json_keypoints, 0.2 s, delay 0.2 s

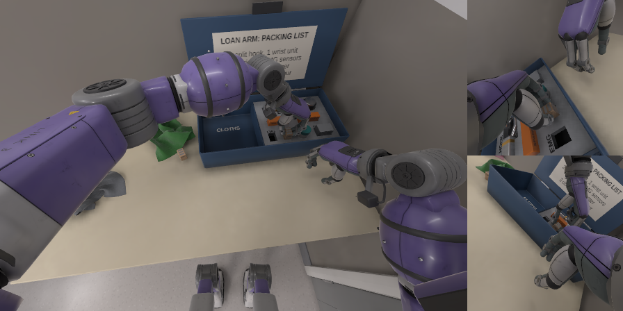R 359 -235 843, 1 0 -100, 90 43 1, 38, tips 15 20 125, 24 74 125, 6 73 126, -10 40 66. L 497 -173 847, 0 0 -100, -11 99 0, 17, tips 15 -31 124, 24 -63 125, 7 -63 125, -10 -43 56. Base. Head 0 60. Camera 156 0 1286, 50 0 -87, 0 -100 0
{"right": {"points": [358.1, -235.1, 963.1, 332.8, -247.7, 843.0, 385.1, -223.0, 843.3], "thumb": [14.6, 20.3, 124.6], "index": [24.1, 73.5, 124.9], "middle": [6.3, 72.8, 125.7], "ring": [-9.8, 40.3, 65.8]}, "left": {"points": [497.1, -172.2, 966.6, 495.0, -154.0, 846.6, 499.2, -191.2, 846.7], "thumb": [15.3, -30.9, 124.2], "index": [23.7, -63.5, 125.0], "middle": [6.8, -63.1, 125.3], "ring": [-9.9, -43.2, 55.8]}, "base": [0.0, 0.0, 0.000], "head": [-0.001, 1.049]}

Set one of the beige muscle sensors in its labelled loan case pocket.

{"right": {"points": [358.4, -235.3, 963.0, 332.9, -248.0, 842.8, 385.5, -223.1, 843.1], "thumb": [14.8, 19.7, 124.7], "index": [24.1, 73.6, 124.9], "middle": [6.3, 72.8, 125.8], "ring": [-9.9, 41.1, 65.1]}, "left": {"points": [497.1, -171.9, 963.3, 495.8, -161.1, 843.3, 498.3, -183.5, 843.3], "thumb": [16.4, -42.1, 121.1], "index": [22.5, -57.5, 123.3], "middle": [5.9, -57.3, 122.7]}}
